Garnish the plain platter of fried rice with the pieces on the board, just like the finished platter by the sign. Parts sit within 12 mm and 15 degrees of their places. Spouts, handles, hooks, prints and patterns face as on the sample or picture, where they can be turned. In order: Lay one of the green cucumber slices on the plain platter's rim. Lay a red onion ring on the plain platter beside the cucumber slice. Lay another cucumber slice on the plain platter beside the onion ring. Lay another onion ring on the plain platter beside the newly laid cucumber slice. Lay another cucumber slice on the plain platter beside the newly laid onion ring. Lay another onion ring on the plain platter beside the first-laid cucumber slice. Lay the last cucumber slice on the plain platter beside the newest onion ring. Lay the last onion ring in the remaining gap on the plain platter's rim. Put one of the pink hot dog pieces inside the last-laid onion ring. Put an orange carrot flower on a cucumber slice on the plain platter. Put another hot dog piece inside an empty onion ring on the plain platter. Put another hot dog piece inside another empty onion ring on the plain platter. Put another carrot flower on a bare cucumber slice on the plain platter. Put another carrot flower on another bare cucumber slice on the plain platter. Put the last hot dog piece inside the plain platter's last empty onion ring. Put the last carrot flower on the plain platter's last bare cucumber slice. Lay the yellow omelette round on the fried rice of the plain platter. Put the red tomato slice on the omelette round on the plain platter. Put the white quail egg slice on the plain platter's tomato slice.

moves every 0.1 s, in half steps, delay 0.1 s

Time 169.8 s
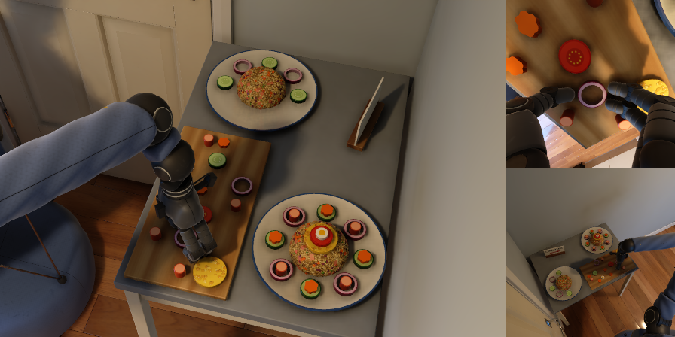C553 R471789423501600499557499418050t500463661i515536663m485536662e388674355

hold
Rt500505498i500495498m500495498
R498504502
R498504502
R498502502i500497499m500495499
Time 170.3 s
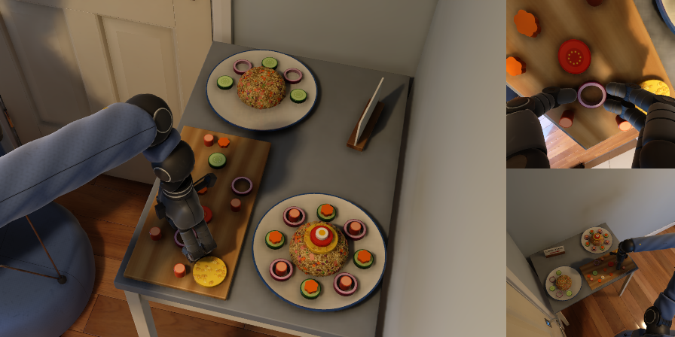C553 R471790423501600499557498418043t500467659i515533661m485532660e389674355

Rt500496501i500494500m500499500
hold
Rt500502500i500500499
Rt500505499i500501499m500498499
Rt500506499i500500499
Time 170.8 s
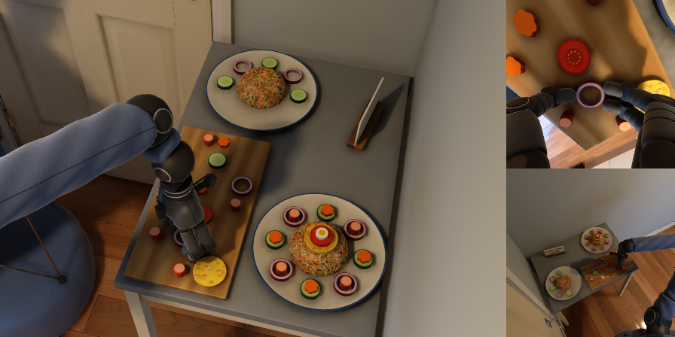C553 R471790423501600499557499418042t500466659i515530660m485531660e389675355

Ri500498499m500497499
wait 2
R498498500
R498490500
R501480504500502500500
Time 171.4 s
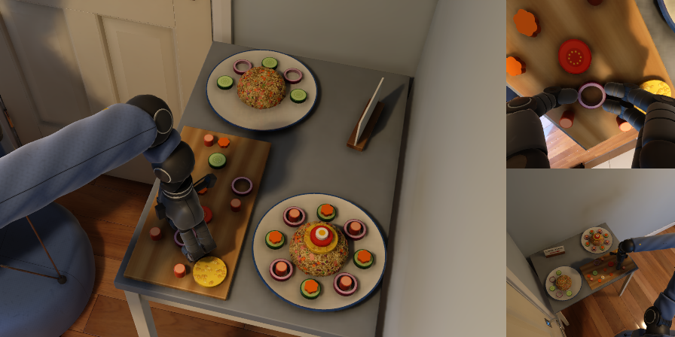C553 R471790423501600499557499418039t500469658i515530660m485531659e388674355

R508468518500510500500
R517462534500518500500
R528464551500528500500
R536472563500536500500
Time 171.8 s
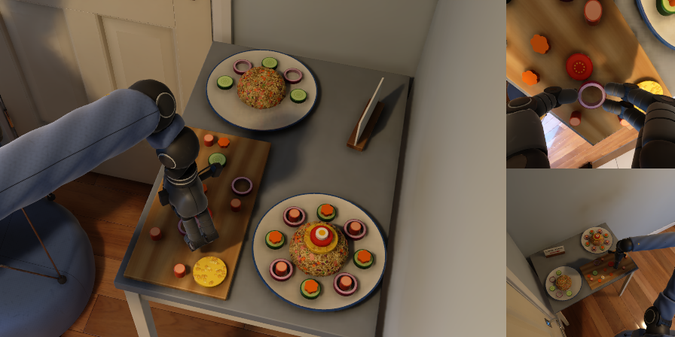C553 R474784428501600499549499413039t500469658i515530660m485531659e391672358

R541480568500538500500e562478544
R541484568500538500500e551456560
R537484567500538500500e551462558
R537484567502538498500e554484544
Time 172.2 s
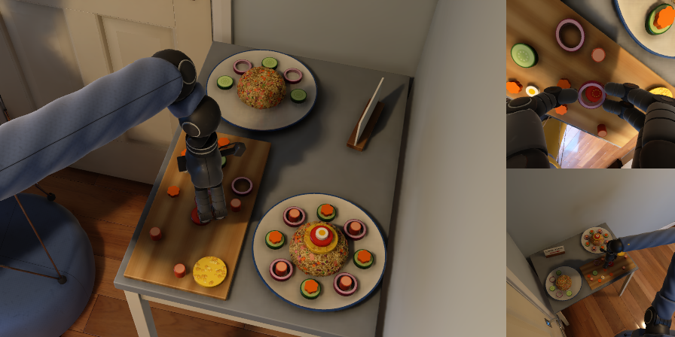C553 R482780442500600498522498402039t500469658i515530660m485530659e403666368

R540488565502536498500e558498537
R540490563502536498500e559500539
R540492565502538498500
R537490567502538498500
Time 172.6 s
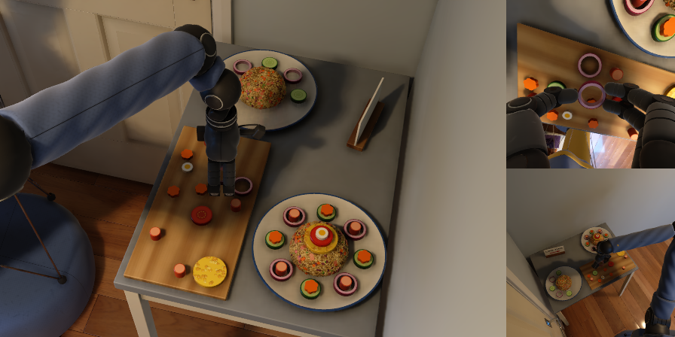C553 R493778458500600498490498400039t500469658i515530660m485530659e419661382

R537492567502538500500e561510539
R538494565500538500500e561514539
R540496565500538498500e558510545
R539494567502538498500
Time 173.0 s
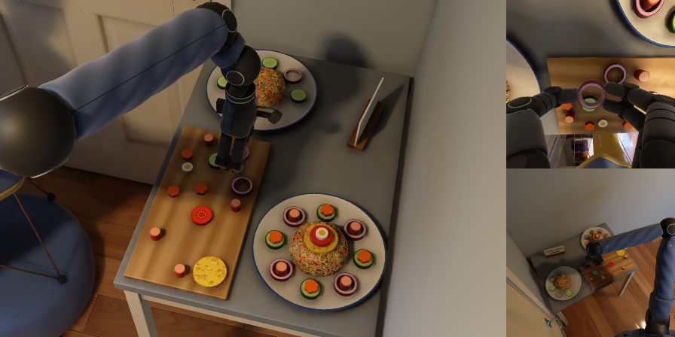C553 R500777470499600498466498406039t500469658i515530660m485530659e428661390

R537494567502536498500
R538498565500536498500
R538498565500538498500
R540500565502538498500
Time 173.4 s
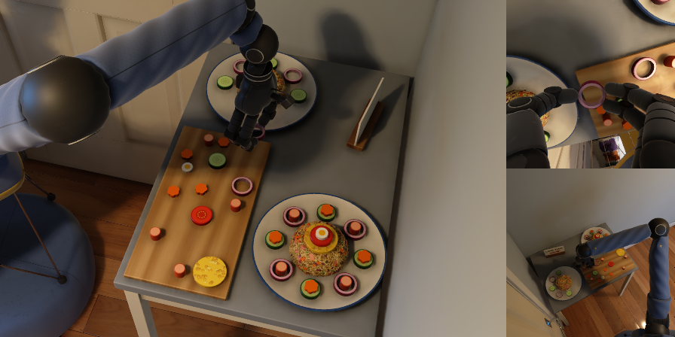C553 R510777487499600498438498422039t500469658i515530660m485530659e440660407

R540500565502538498500
R538502565502538500500
R537504567502538500500
R536510563502536498500e547522551
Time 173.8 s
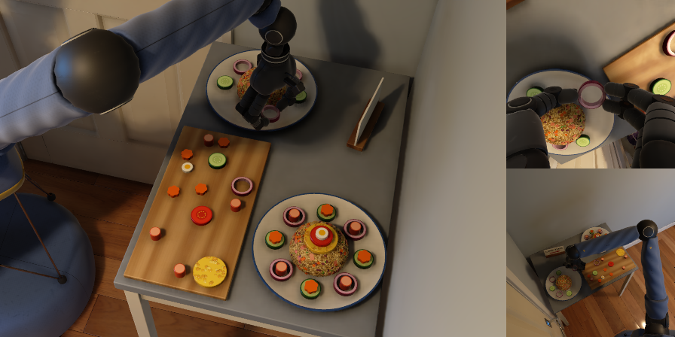C553 R519778501498600499418498443039t500469658i515530660m485530659e449661421

R532516554500530498500e550534537
R522522539500522498500e542536525
R512524521502512498500
R501520506502504498500
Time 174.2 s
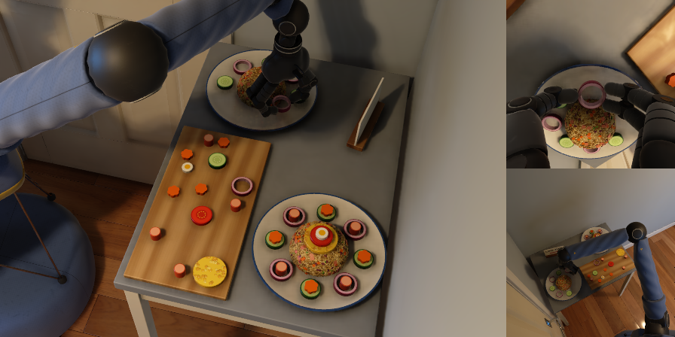C553 R525783510498600499410498457039t500469658i515530660m485530659e456665427

R496510499
hold
hold
hold
hold
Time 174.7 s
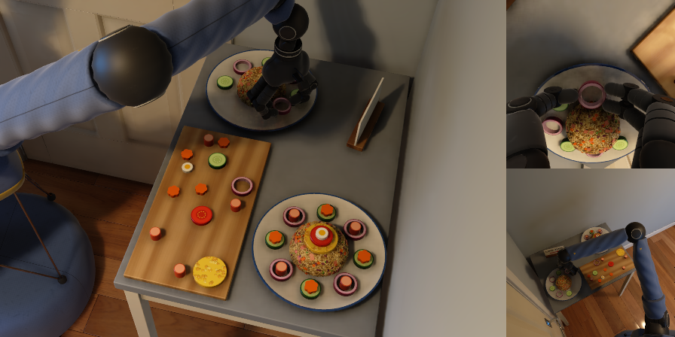C553 R525785510499600500409499458039t500469658i515530660m485530659e458667427

hold
R496496501
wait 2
R498498500
R498512500
R498526500
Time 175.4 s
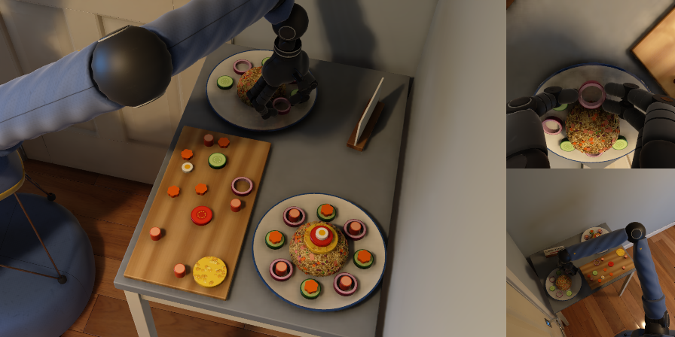C553 R525785510499600500409499458039t500469658i515530660m485530659e457667427

R498528502
R498520502
R498510500
hold
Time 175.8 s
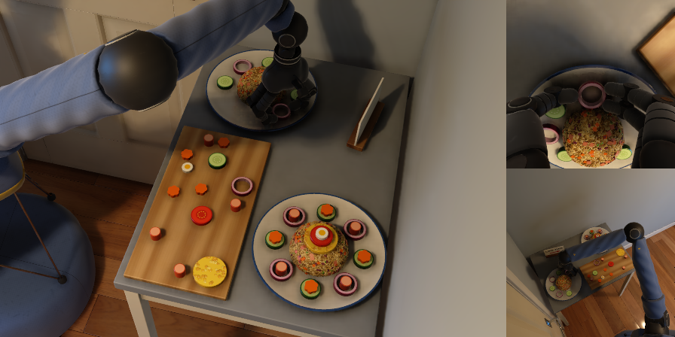C553 R525791510499600499409499458039t500469658i515530660m485530659e460670427

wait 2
R498496502t500501499i500499500m500499500
R498494502t500499500i500499500m500499500
Rt500498500i500502500m500502500
R496494499t500498500i500503500m500503500
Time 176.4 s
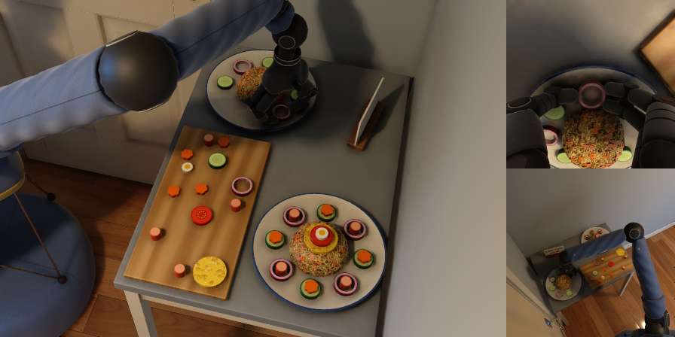C553 R525791510499600500409499458039t500468658i515530660m485531660e460670427

R496486499
R495474497500502500500t500499500
R482466486500508500500t500499500
R467464471500516500500t500499500
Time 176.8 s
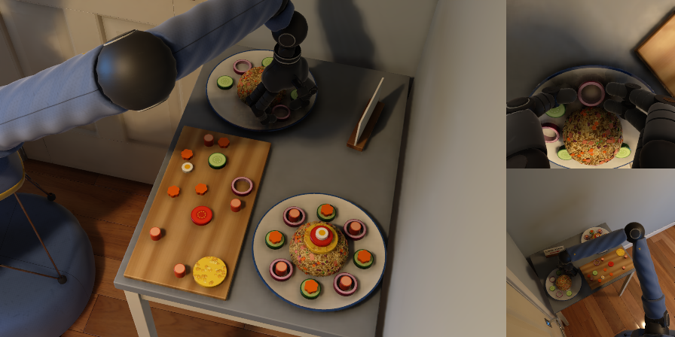C553 R524789510499600500409499458044t500467658i515533660m485533660e459669426

R449468453500526500500t500499500
R435472439500532500500
R430478434500534502500e469520414
R430480434498536502500e470526416
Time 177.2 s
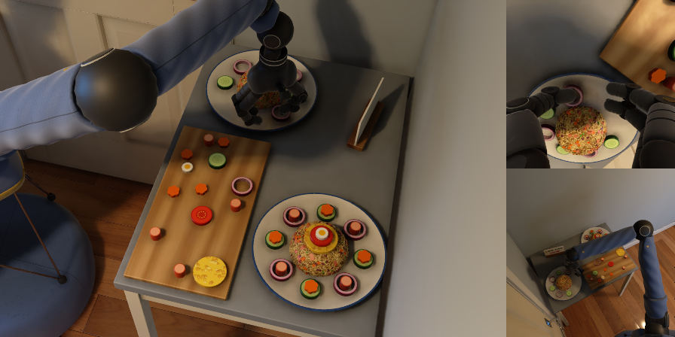C553 R513782498499600501402500478045t500466658i515533660m485534660e450669407

R430484434498536502500
R429486436498536502500
R428490434500536502500
R431490437500536502500
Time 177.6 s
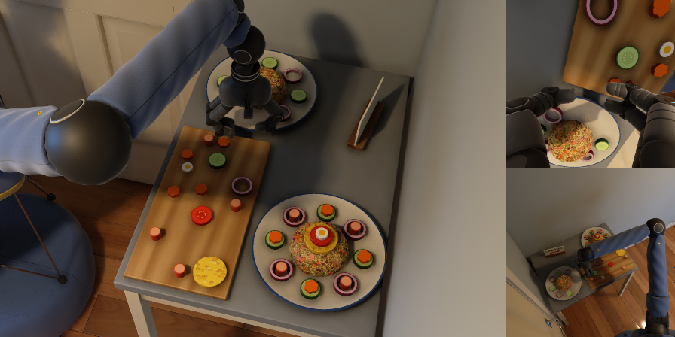C553 R498779484500600501400500505045t500465658i515533660m485534660e441676388

R440494443498530502500e456512444
R452498455498524502500e449480469
R470508477498514502500e465474491
R487516493e487486501
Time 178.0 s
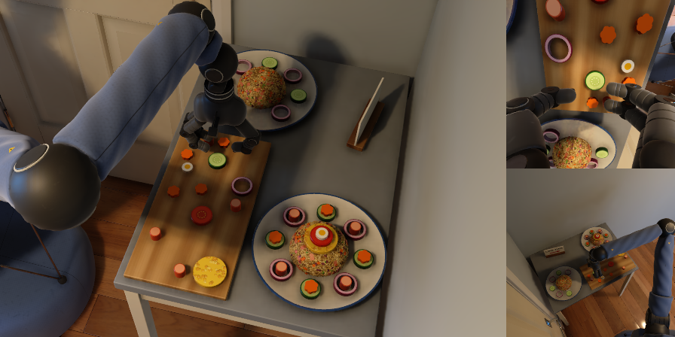C553 R488779474500600501403500524045t500465658i515533660m485534660e433677379

R498514500e501496504
R498504498500500502500e502502500
hold
hold
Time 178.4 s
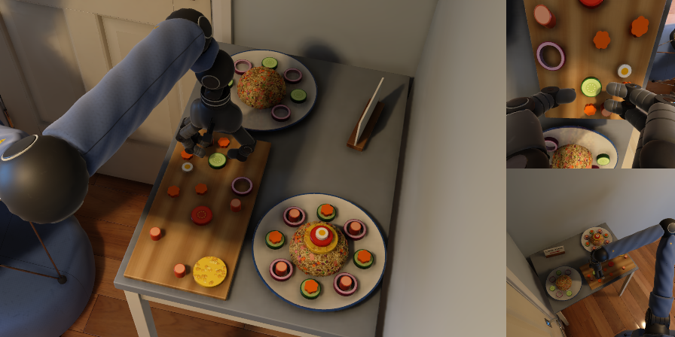C553 R487782472499600500403499526045t500465658i515533660m485534660e432674380

hold
hold
R499498504
hold
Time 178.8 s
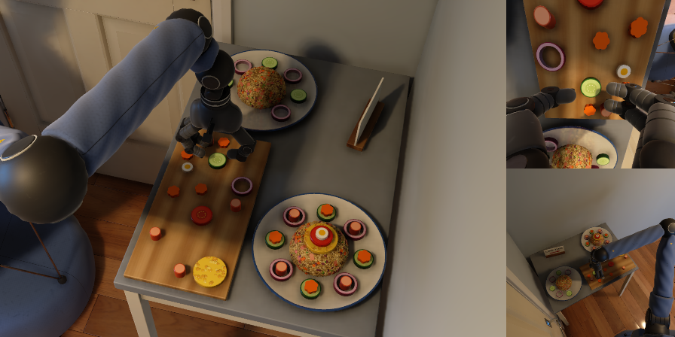C553 R487782473499600500403499526045t500465658i515533660m485534660e432674380

hold
hold
R498520502e501498504
R498540502e502490511
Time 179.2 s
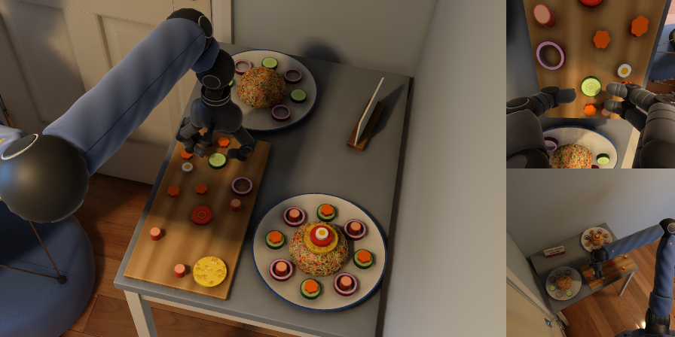C553 R487782473499600500403499526045t500465658i515533660m485534660e432674380

R498538502e505496507
R500522502
R498510500
hold
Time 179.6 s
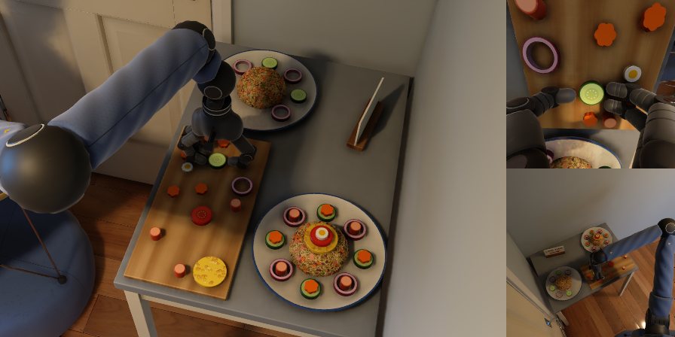C553 R487790473498600500403498526045t500466658i515533660m485534660e433672383

R496498499t500499501
hold
Rt500505501i500496501m500496501
Rt500506500
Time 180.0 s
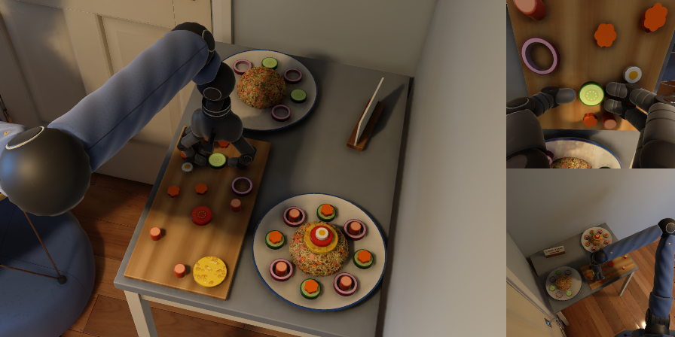C553 R487790473499600500403499526045t500465658i515533660m485533660e433673382

R496500501t500506500i500495500m500495500
Rt500504500i500495500m500495500
Ri500495500m500495500
Rt500498500i500501500m500495500
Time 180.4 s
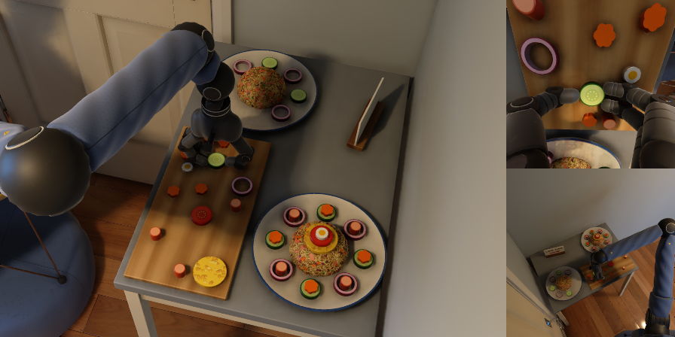C553 R486790473499600500403499526034t500471658i515528660m485528660e433673382

R498500502t500499500i500499500m500500499
Rt500501499i500498499m500499499
hold
Rt500503500i500497500m500498500
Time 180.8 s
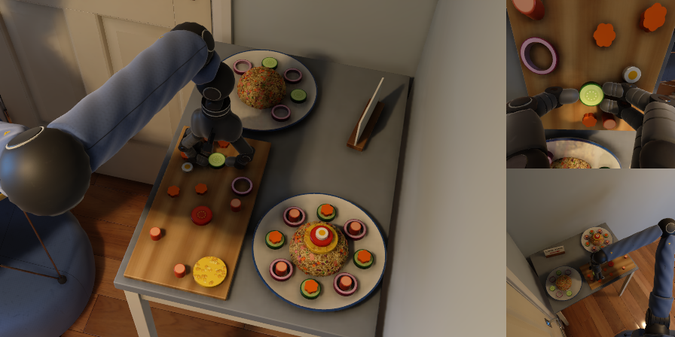C553 R486790473499600500403499526033t500471658i515527659m485527660e433673382

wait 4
R498498502
R498490502
R498480502
R503466513500502500500
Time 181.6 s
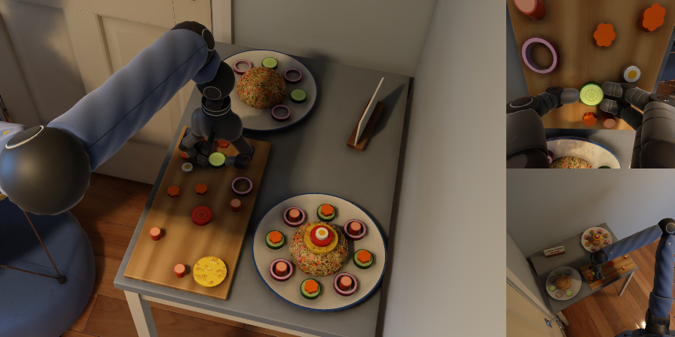C553 R487789473499600500403499526032t500471659i515527660m485526660e432672382

R513456527500504500500t500503499i500497499m500497499
R528456551500508500500
R539464569500510500500
R547474579500512500500
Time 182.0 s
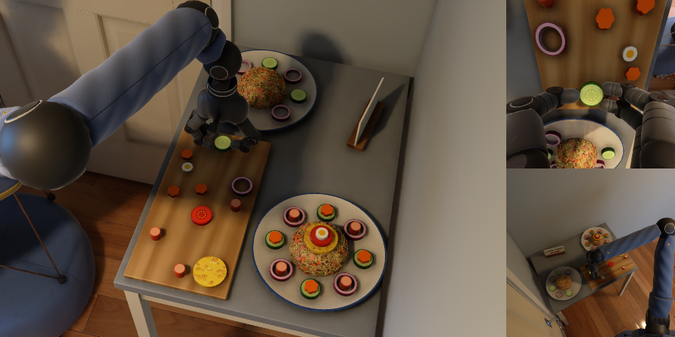C553 R491781481499600500405498530032t500472659i515526660m485526660e433667389

R548482582500512500500
R548490582502512498500
R544498581502512498500
R537512567502510498500e550514555
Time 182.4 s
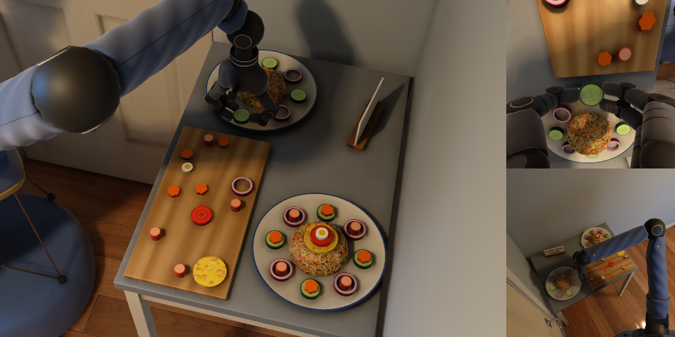C553 R502778498498600500408498539032t500472659i515526660m485526660e441660408

R529522549500506498500e555540528
R516526524502504498500e544544503
R503524507e524530493
R496512501
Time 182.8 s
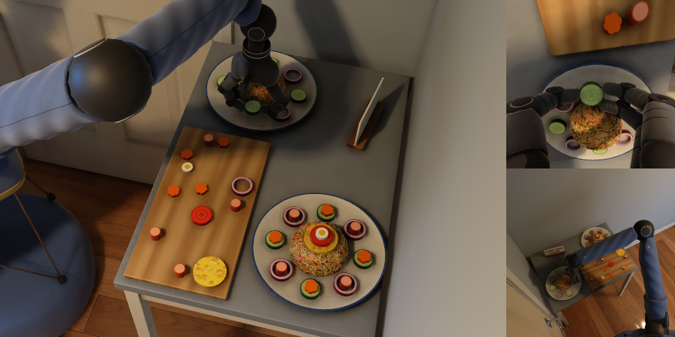C553 R507784507498600500410498543032t500472659i515526660m485526660e451665417

hold
hold
hold
hold
hold
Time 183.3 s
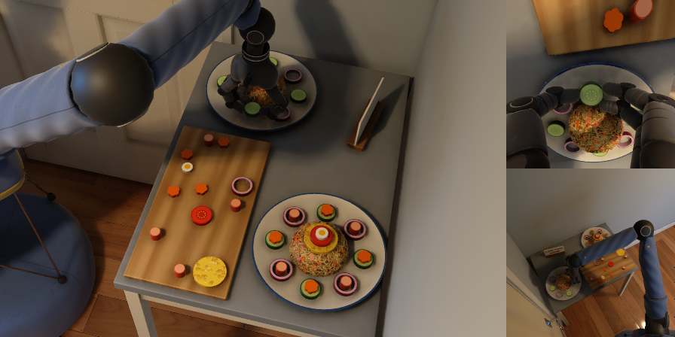C553 R507785507499600501410498543032t500472659i515526660m485526660e452666416

R498496500
R498496498
hold
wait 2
R496512499
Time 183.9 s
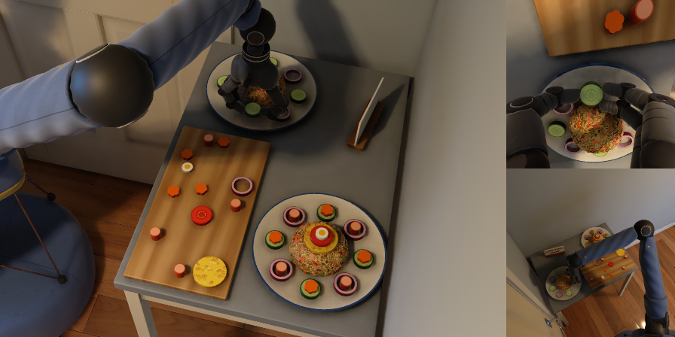C553 R507785507499600501410498543032t500472659i515526660m485526660e452666416

R496528497
R498530498
R498522500
hold
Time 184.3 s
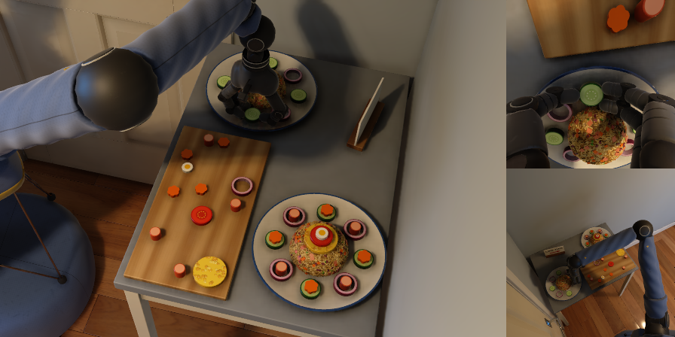C553 R507790507498600501410498543032t500472659i515526660m485526660e453668416

R498500502
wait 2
R498498500t500501500i500498500m500499500
R498496500t500499500i500499500m500499500
Rt500498500i500502500m500502500
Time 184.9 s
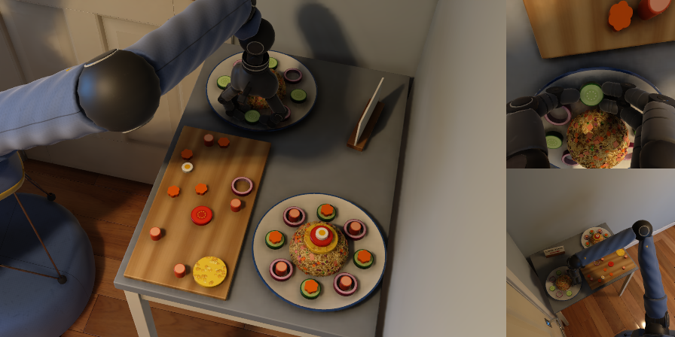C553 R507791507499600501410498543032t500472658i515526660m485526660e454669416

R498494502t500497500i500503500m500503500
R498486502t500496500i500505500m500505500
R496474497m500505500
R494468480500506500500
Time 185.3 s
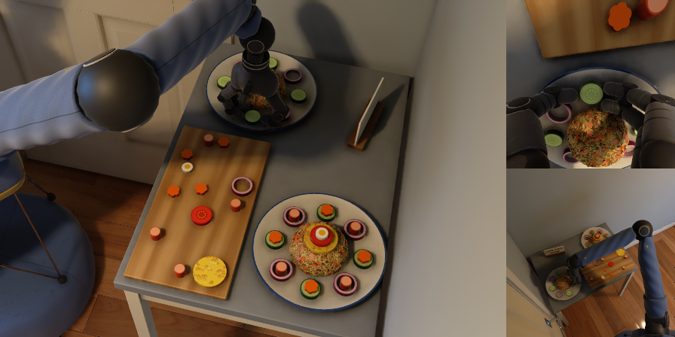C553 R507790507499600501410498543039t500468658i515530660m485529660e454668416

R492464461500512500500
R489468436500518500500
R487472418498524500500
R486478409498526500500
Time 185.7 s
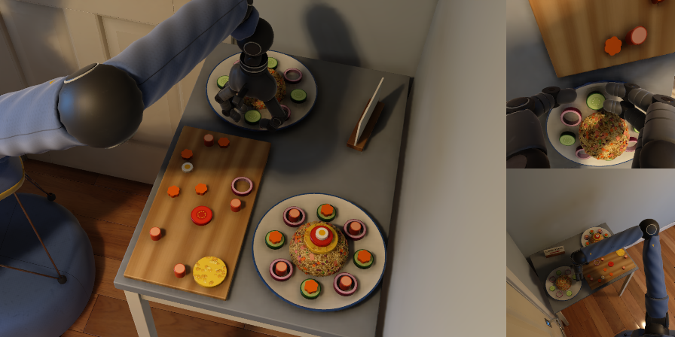C553 R505783494499600501416498554042t500467658i515531660m485532660e446669403

R486480409498526500500
R486484409498528500500
R485484407498528502500e468542420
R483486407498528502500e469546424
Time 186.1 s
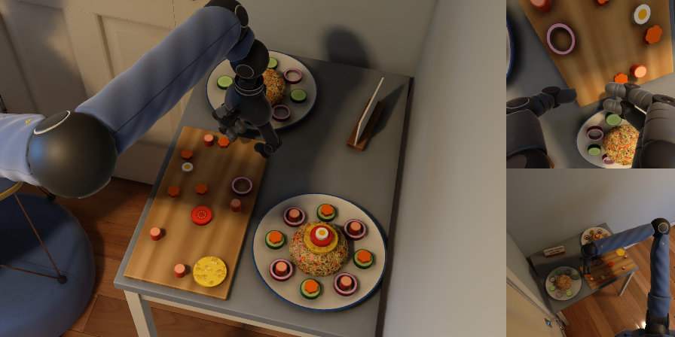C553 R503780476500600502427499568042t500467658i515531660m485532660e440673390

R485490407498526502500e463536433
R488492420498524500500e454502458
R489494436498520500500e449472481
R491504465e467468499
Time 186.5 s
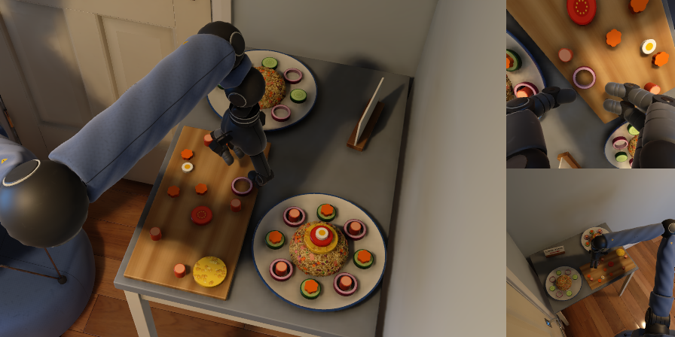C553 R501779458499600502440498580042t500467658i515531660m485532660e431680375

R497516487e490482508
R500514498
R498504500
hold
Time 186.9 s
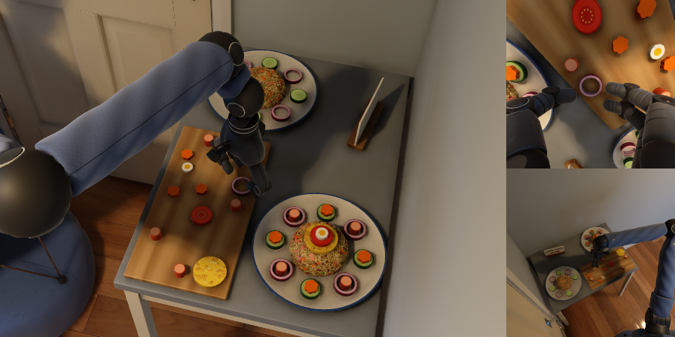C553 R501781455499600501443498582042t500467658i515531660m485532660e426675375

hold
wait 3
R498496502
hold
hold
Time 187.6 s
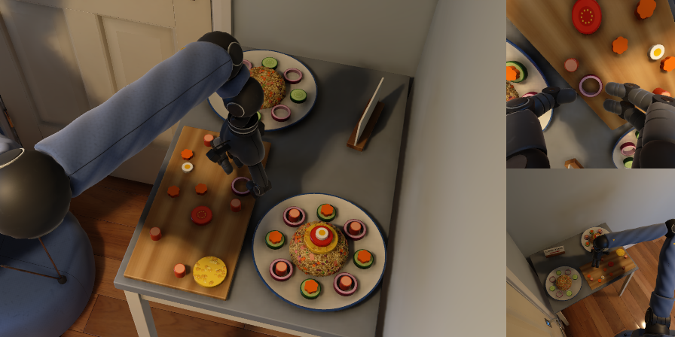C553 R500781455499600501442498582042t500467658i515531660m485532660e426675375

R498498502
hold
R498510502t500496503i500505502m500504502e503498505
R496530499e502490511
R496538499i500504502e504494509
R496532499
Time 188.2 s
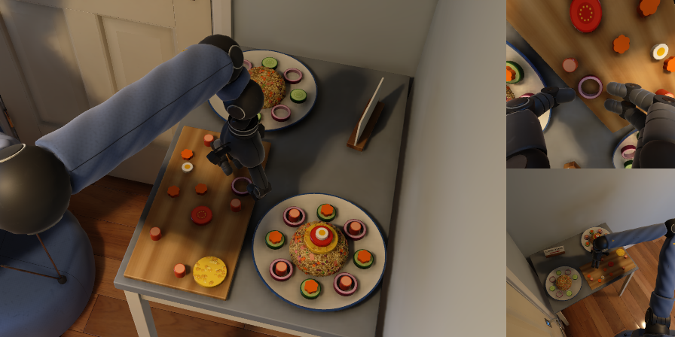C553 R500784455499600501443498582048t500464661i515535662m485535662e426673376

R498518500t500499500
R498504500500502500500
hold
Rt500499500
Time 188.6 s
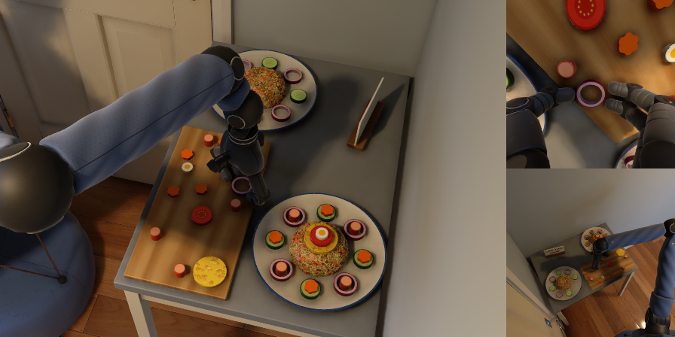C553 R500789455499600501443498582050t500463661i515536663m485536662e427674377

hold
R496500499t500505498i500495498m500495498
R496504499
R498504502
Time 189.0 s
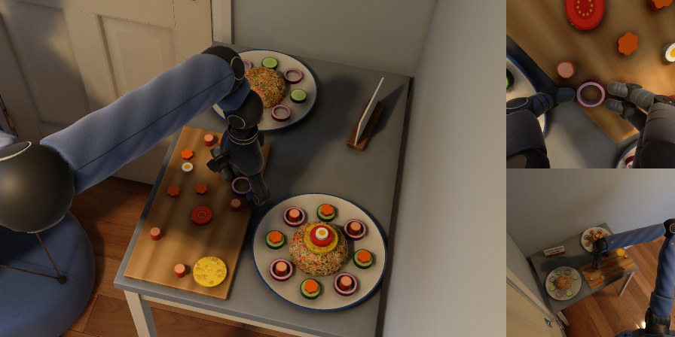C553 R500790455499600501443498582046t500465659i515534661m485533661e427674377

Ri500496499m500495499
Ri500495500m500495500
Rt500496501i500495500m500500499
Ri500495500m500501500
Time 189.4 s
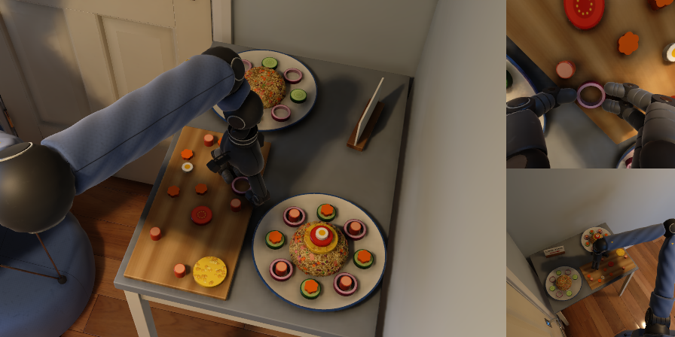C553 R500790455499600501443499582040t500467658i515529660m485529660e428674377

Rt500503500i500500499m500499500
Rt500506499i500500499m500496499
hold
Ri500498499
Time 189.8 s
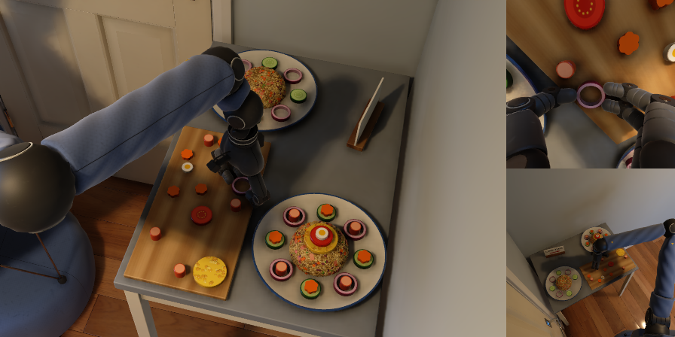C553 R500790455499600501443499582039t500468658i515529660m485529660e428674377

hold
R498494502
R496486501
R496476511
R494466529500504500500
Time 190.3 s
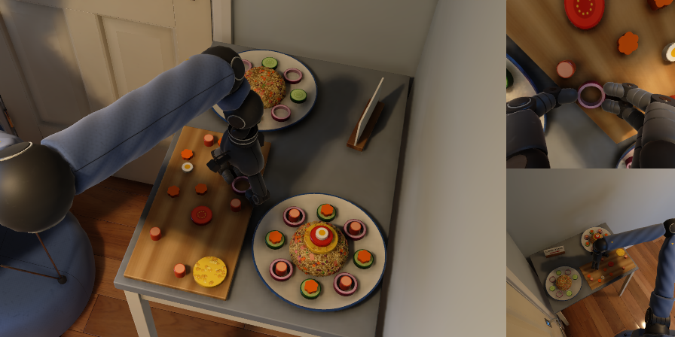C553 R500789455499600501443499582038t500469658i515529660m485529660e427674377

R491466553500508500500
R488472577500512500500
R487478591500514500500
R486482595500516500500
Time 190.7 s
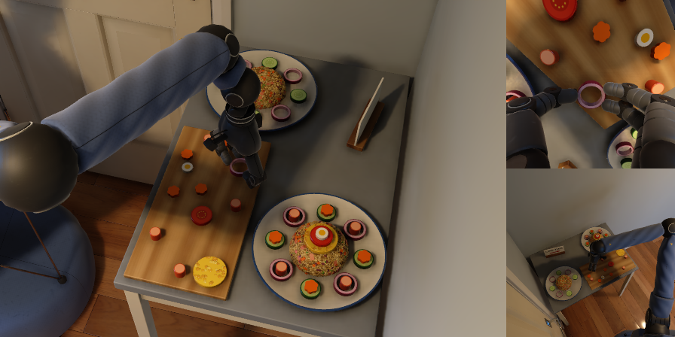C553 R499783466499600501448499585037t500469658i515528659m485529660e430669384

R486486595502516500500
R486488595502514500500
R486490597502514500500
R484492597502516500500
